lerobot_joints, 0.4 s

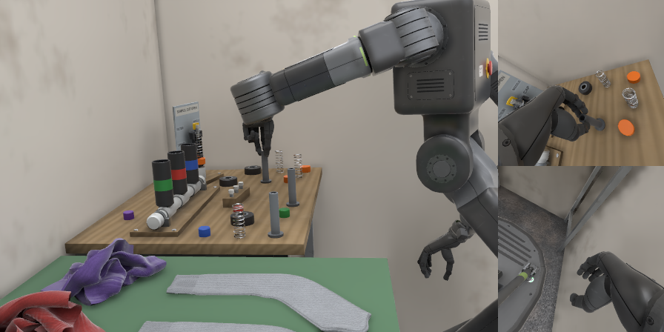R joints -41 13 -6 75 31 6 -17, 59 -280 477, 0 0 -100, 100 0 0, 40, tips 15 20 124, 21 74 126, 4 75 125, -12 75 122, -28 77 109. L joints 71 23 -81 95 51 -61 36, 497 -26 895, 0 0 -100, -77 64 0, 14, tips 15 -31 125, 24 -60 125, 6 -61 125, -10 -40 66, -21 -39 59. Torso joints 309. Base. Camera -281 1353 1180, 51 -84 -20, -86 -51 -6
{"right_j1.pos": -41.1, "right_j2.pos": 13.5, "right_j3.pos": -5.5, "right_j4.pos": 74.8, "right_j5.pos": 31.0, "right_j6.pos": 6.1, "right_j7.pos": -16.7, "right_grip.pos": 41, "right_thumb_x.pos": 15.0, "right_thumb_y.pos": 19.8, "right_thumb_z.pos": 124.4, "right_index_x.pos": 21.0, "right_index_y.pos": 74.4, "right_index_z.pos": 125.6, "right_middle_x.pos": 4.1, "right_middle_y.pos": 74.5, "right_middle_z.pos": 125.3, "right_ring_x.pos": -12.4, "right_ring_y.pos": 74.9, "right_ring_z.pos": 121.8, "right_little_x.pos": -27.7, "right_little_y.pos": 76.9, "right_little_z.pos": 109.2, "left_j1.pos": 70.8, "left_j2.pos": 23.2, "left_j3.pos": -80.8, "left_j4.pos": 95.2, "left_j5.pos": 50.7, "left_j6.pos": -60.7, "left_j7.pos": 35.5, "left_grip.pos": 15, "left_thumb_x.pos": 15.5, "left_thumb_y.pos": -31.3, "left_thumb_z.pos": 124.6, "left_index_x.pos": 24.1, "left_index_y.pos": -60.1, "left_index_z.pos": 125.4, "left_middle_x.pos": 6.5, "left_middle_y.pos": -60.5, "left_middle_z.pos": 125.4, "left_ring_x.pos": -9.8, "left_ring_y.pos": -40.0, "left_ring_z.pos": 66.1, "left_little_x.pos": -21.0, "left_little_y.pos": -38.8, "left_little_z.pos": 59.4, "t1.pos": 309.1, "forward.pos": 0.0, "left.pos": 0.0, "turn_left.pos": 0.0}

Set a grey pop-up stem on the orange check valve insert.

{"right_j1.pos": -41.1, "right_j2.pos": 13.5, "right_j3.pos": -5.5, "right_j4.pos": 74.8, "right_j5.pos": 31.0, "right_j6.pos": 6.1, "right_j7.pos": -16.7, "right_grip.pos": 41, "right_thumb_x.pos": 15.1, "right_thumb_y.pos": 19.5, "right_thumb_z.pos": 124.4, "right_index_x.pos": 21.0, "right_index_y.pos": 74.5, "right_index_z.pos": 125.6, "right_middle_x.pos": 4.1, "right_middle_y.pos": 74.5, "right_middle_z.pos": 125.3, "right_ring_x.pos": -12.5, "right_ring_y.pos": 74.7, "right_ring_z.pos": 121.7, "right_little_x.pos": -27.6, "right_little_y.pos": 76.8, "right_little_z.pos": 109.2, "left_j1.pos": 71.5, "left_j2.pos": 23.3, "left_j3.pos": -80.4, "left_j4.pos": 96.0, "left_j5.pos": 50.8, "left_j6.pos": -62.0, "left_j7.pos": 36.5, "left_grip.pos": 0, "left_thumb_x.pos": 15.9, "left_thumb_y.pos": -41.0, "left_thumb_z.pos": 121.9, "left_index_x.pos": 23.2, "left_index_y.pos": -55.9, "left_index_z.pos": 124.3, "left_middle_x.pos": 6.1, "left_middle_y.pos": -55.6, "left_middle_z.pos": 124.1, "left_ring_x.pos": -9.8, "left_ring_y.pos": -39.9, "left_ring_z.pos": 64.1, "left_little_x.pos": -21.1, "left_little_y.pos": -39.5, "left_little_z.pos": 58.5, "t1.pos": 309.1, "forward.pos": -0.1, "left.pos": 0.0, "turn_left.pos": 0.0}
